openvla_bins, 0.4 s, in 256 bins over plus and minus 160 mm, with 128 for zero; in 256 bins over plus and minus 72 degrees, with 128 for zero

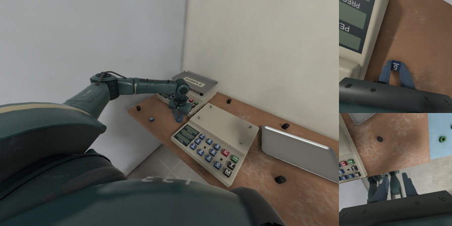R 373 194 206, 0 71 70, 72 49 -50, 34. L 53 36 651, 0 73 68, -83 -38 40, 22. Base. Camera 495, 0 -72 -70

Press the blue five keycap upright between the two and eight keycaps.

128 128 128 128 128 128 78 125 122 103 128 129 129 22 128 128 128
